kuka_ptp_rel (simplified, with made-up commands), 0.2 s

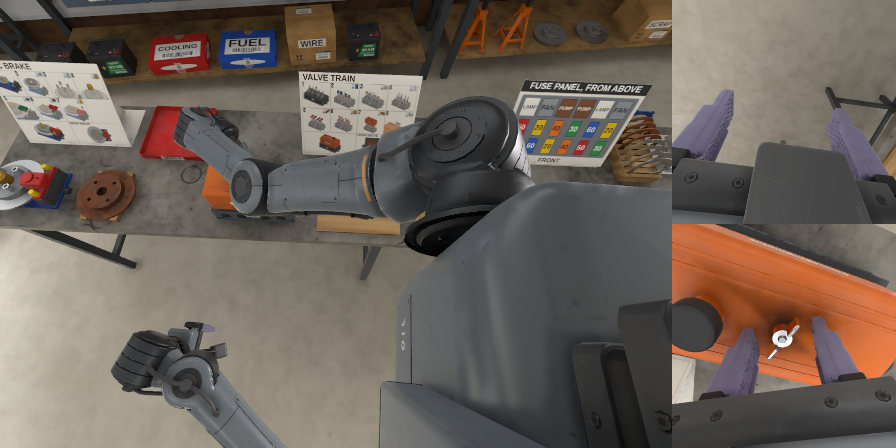R joints 53 4 68 44 74 -42 -65, 498 -518 190, 1 0 -100, 86 51 1, 52. L joints 18 -7 -37 86 21 -106 17, 463 -8 277, 0 0 -100, 0 -100 0, 94. Torso joints 746. Base. Head -85 68. Camera 165 -57 994, 3 -37 -93, -100 -9 0

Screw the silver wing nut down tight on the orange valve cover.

R: PTP_REL {A1 -2.35, A2 0.90, A3 -6.15, A4 -1.04, A5 -0.04, A6 -5.92, A7 -20.67}
